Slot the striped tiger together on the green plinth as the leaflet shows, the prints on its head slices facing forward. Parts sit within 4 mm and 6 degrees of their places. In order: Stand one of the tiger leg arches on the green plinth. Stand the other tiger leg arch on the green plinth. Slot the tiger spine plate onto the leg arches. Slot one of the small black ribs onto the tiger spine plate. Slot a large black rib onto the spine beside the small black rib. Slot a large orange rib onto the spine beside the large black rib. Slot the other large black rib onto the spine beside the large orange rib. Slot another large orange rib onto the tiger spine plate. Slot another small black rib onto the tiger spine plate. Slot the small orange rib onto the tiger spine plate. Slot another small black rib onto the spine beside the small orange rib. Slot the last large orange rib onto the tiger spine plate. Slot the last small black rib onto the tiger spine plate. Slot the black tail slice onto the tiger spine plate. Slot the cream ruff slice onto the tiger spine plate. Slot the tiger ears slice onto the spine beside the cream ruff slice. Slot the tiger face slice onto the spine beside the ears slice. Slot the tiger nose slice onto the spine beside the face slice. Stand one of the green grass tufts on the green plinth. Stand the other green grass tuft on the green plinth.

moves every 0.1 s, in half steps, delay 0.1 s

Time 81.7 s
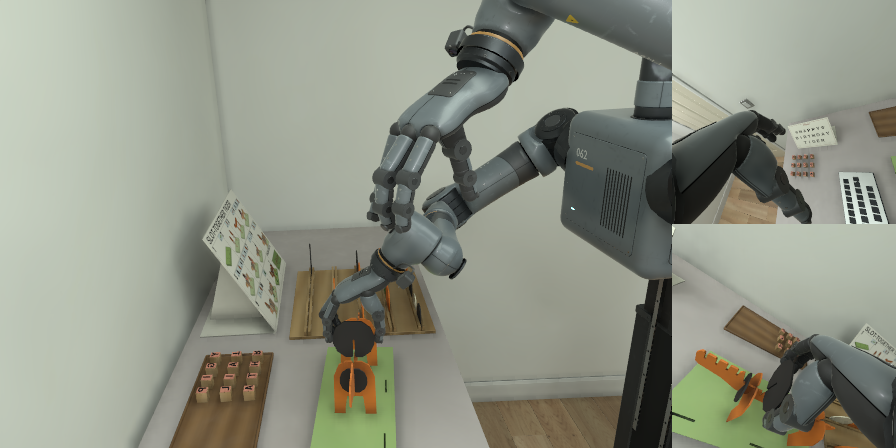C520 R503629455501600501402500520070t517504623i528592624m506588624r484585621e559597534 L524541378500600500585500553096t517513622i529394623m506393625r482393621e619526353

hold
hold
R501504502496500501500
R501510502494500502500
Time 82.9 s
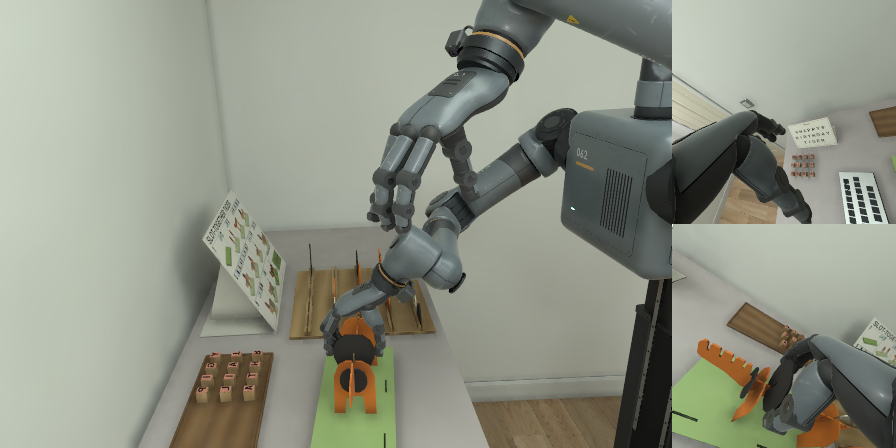C520 R503637455500600499402500519070t517504623i528592624m506588624r484585621e561600536 L524541377500600500585500553096t517513622i529394623m506393625r482393621e619526353

R500520500
R500520500
R500518500
R500518500
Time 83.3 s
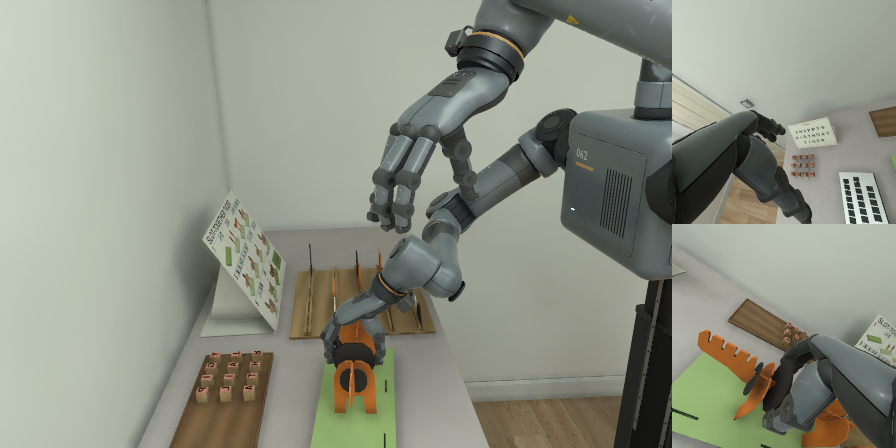C520 R503641455500600499402500520070t517504623i528592624m506588624r484585621e561601536 L524541377500600500585500553096t517513622i529394623m506393625r482393621e619527353

R500518500
R500518500
R500514500
hold
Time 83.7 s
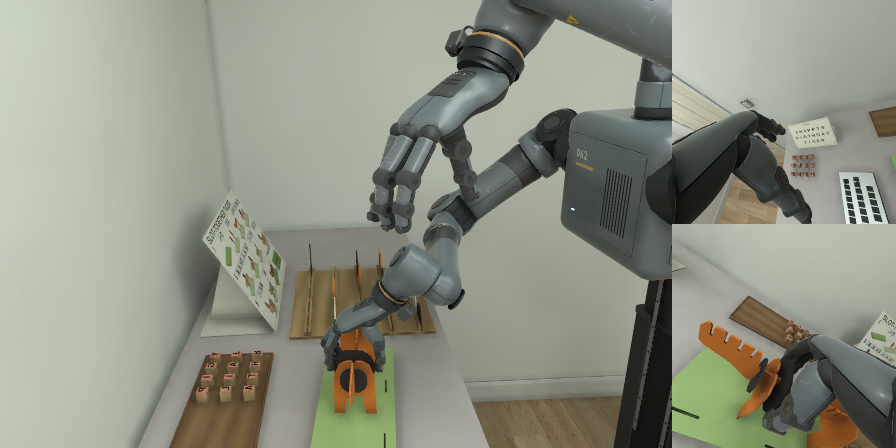C520 R503645455500600499402500519070t517504623i528592624m506588624r484585621e562602536 L524541378500600500585500553096t517513622i529394623m506393625r482393621e619526353

hold
R501500502
hold
hold
hold
